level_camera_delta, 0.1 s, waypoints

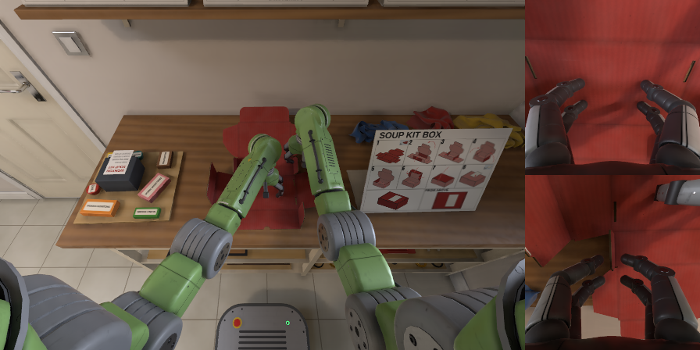R 131 657 544, -2 96 29, -100 -1 -2, 23, tips 18 -19 147, 18 20 147, -18 20 147, -18 -20 147. L 9 730 439, 1 100 6, -100 1 -1, 79, tips 18 47 147, 18 -47 147, -18 -47 147, -18 48 147. Base. Head 0 55. Camera 748, 0 82 57, 100 0 0

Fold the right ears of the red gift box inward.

R501474474500500500501t500500500i500500500m500500500r500500500 L500515497501500500504t500497500i500492501m500500500r500500500 B500499500 E498499
